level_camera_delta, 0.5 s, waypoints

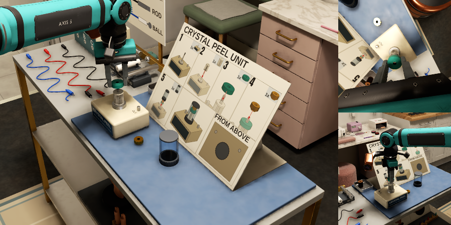R -150 666 1094, 0 100 0, -98 0 -20, 33. Camera 820, 0 58 82, 100 0 0

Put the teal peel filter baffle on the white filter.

R500511499500500500490
